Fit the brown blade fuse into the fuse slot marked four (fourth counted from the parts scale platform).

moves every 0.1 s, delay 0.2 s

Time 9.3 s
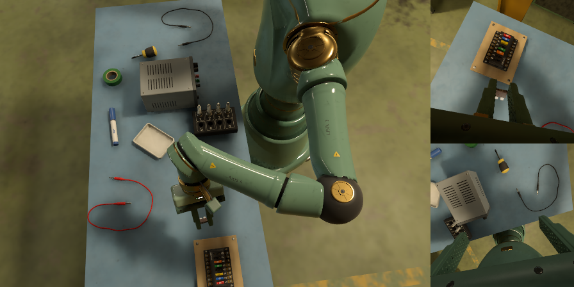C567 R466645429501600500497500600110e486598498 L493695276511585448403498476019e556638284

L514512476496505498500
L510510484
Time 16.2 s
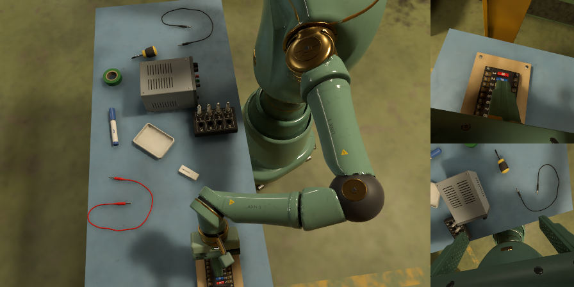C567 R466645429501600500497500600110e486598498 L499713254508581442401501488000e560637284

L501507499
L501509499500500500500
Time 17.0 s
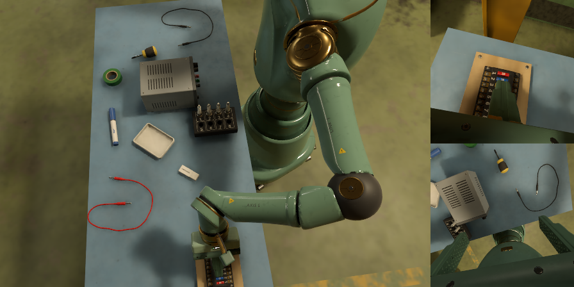C567 R466645430501600500497500600110e486598498 L499714254507580440401500488000e560638284

L501497502502500500540e506502500
L500481506502500500540e510500501
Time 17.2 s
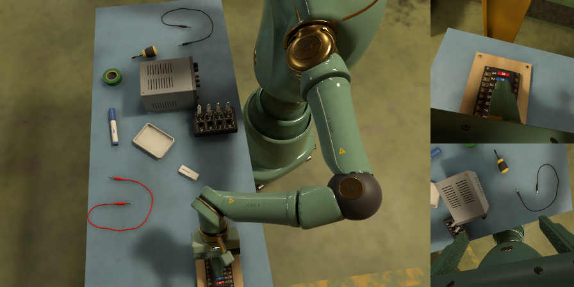C567 R466645429501600500497500600110e486598499 L499714254508580441401500488000e560638284

L499464513501500500540e511495501
L499458523500500500540e506493502
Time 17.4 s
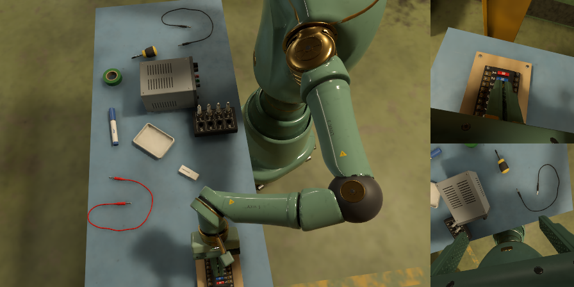C567 R466645428501600500497500600110e486598498 L498711255507581441401500488034e562638284

L497459529500499500540e502494501
L496464529500500499538e498499500
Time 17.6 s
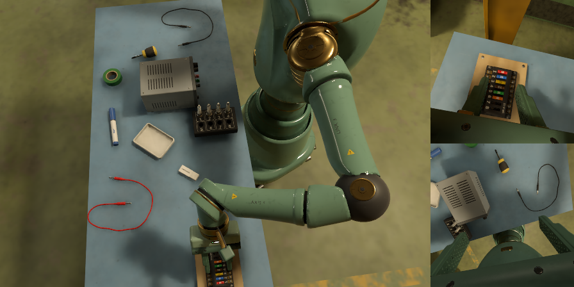C567 R466645429501600500497500600110e486598498 L498702260507581441401500488073e564636285

L496468526500500500500
L499477521
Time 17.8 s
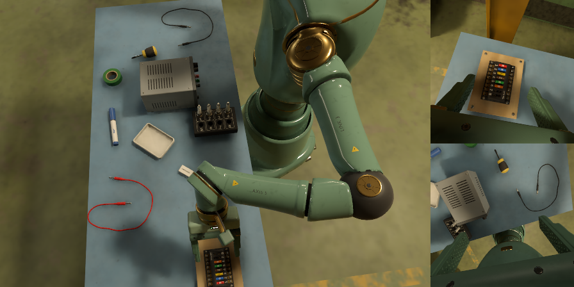C567 R466645429501600500497500600110e486598498 L497692267507581441401500488110e564636285

L499486513
L499493506
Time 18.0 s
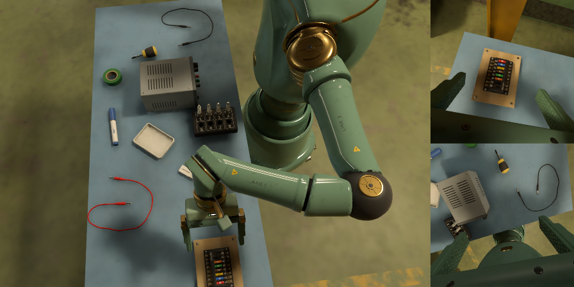C567 R466645429501600500497500600110e486598498 L497688271507581441401500488110e563635285

hold
hold
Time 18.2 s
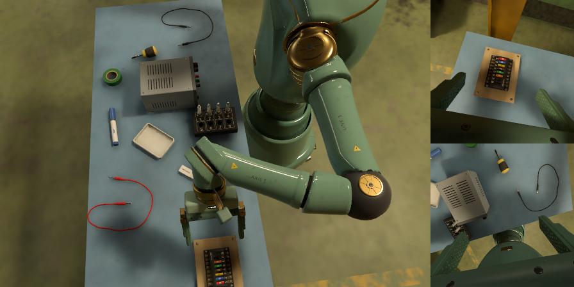C567 R466645429501600500497500600110e486598498 L497687272507581441401500488110e563635285

hold
hold
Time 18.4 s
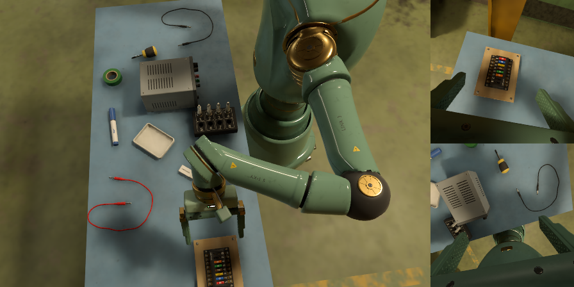C567 R466645429501600500497500600110e486598498 L497687272507581441401500488110e563635285

hold
hold
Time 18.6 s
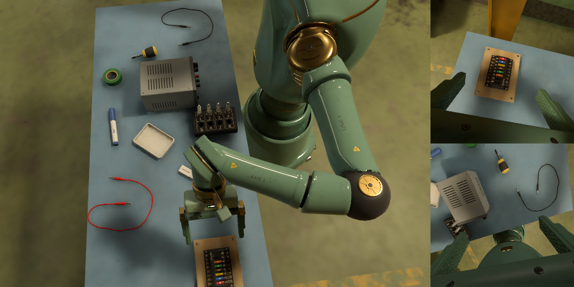C567 R466645429501600500497500600110e486598498 L497687272507581441401500488110e563635285

hold
hold
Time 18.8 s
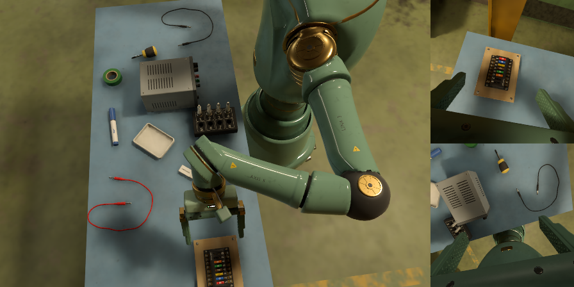C567 R466645429501600500497500600110e486598498 L497687272507581441401500488110e563635285

hold
hold
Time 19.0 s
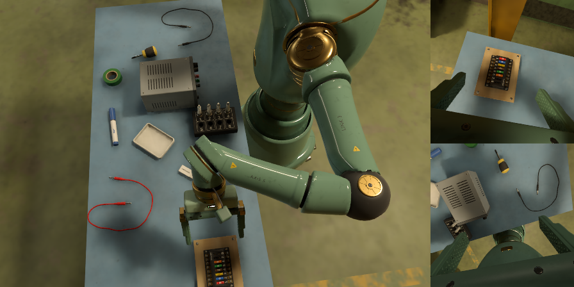C567 R466645429501600500497500600110e486598498 L497687272507581441401500488110e563635285

hold
hold
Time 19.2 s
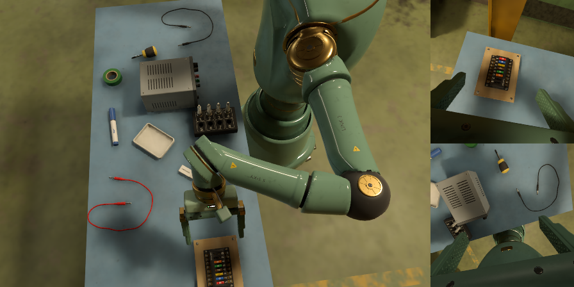C567 R466645429501600500497500600110e486598498 L497687272507581441401500488110e563635285

done
